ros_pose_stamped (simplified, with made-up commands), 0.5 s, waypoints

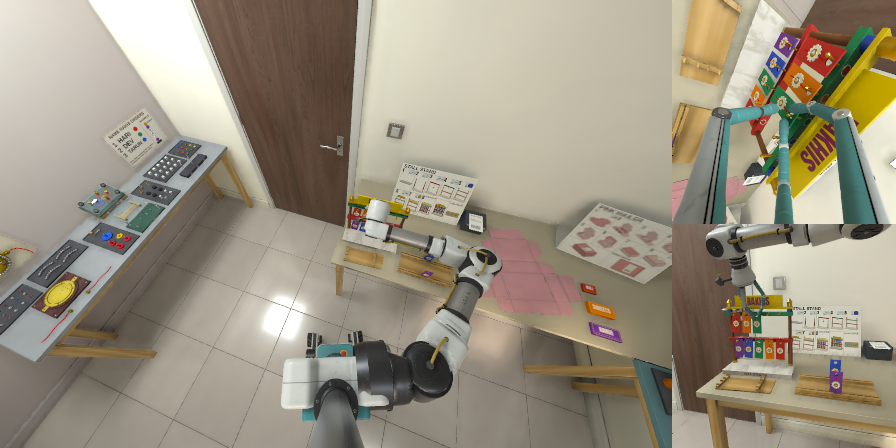R 655 -222 268, 47 -15 -87, 83 -26 49, 18, tips 0 -16 199, 13 8 199, -13 7 199. Base. Camera 48 -11 1196, 53 -1 -85, -3 -100 0
pose: {position: {x: 0.6550, y: -0.2222, z: 0.2680}, orientation: {x: 0.780, y: 0.571, z: 0.150, w: 0.206}}
gripper: {position: 0.0181}
thumb: {thumb_x: 0.0000, thumb_y: -0.0159, thumb_z: 0.1991}
index: {index_x: 0.0132, index_y: 0.0078, index_z: 0.1992}
middle: {middle_x: -0.0132, middle_y: 0.0074, middle_z: 0.1991}
base: {forward: 0.0000, left: 0.0000, turn_left: 0.000}

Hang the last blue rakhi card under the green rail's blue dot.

pose: {position: {x: 0.6620, y: -0.2246, z: 0.2677}, orientation: {x: 0.780, y: 0.570, z: 0.154, w: 0.208}}
gripper: {position: 0.0186}
thumb: {thumb_x: 0.0000, thumb_y: -0.0159, thumb_z: 0.1989}
index: {index_x: 0.0135, index_y: 0.0078, index_z: 0.1993}
middle: {middle_x: -0.0129, middle_y: 0.0074, middle_z: 0.1990}
